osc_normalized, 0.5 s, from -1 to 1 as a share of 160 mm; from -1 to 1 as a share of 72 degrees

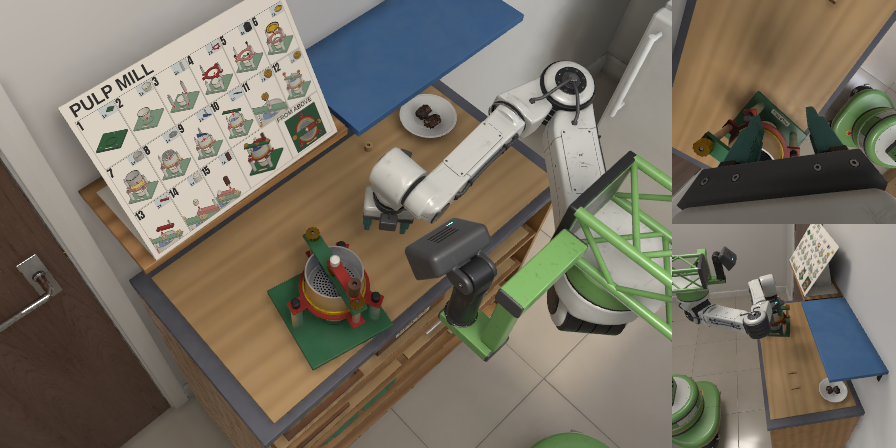R 716 66 219, 14 -11 -98, -75 -66 -3, 60. Base. Camera 259 621 1359, 39 -36 -85, -67 -74 0

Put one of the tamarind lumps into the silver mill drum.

[0.332, -0.733, -0.256, -0.096, -0.098, 0.162, -0.28, 0.000, 0.000, 0.000]
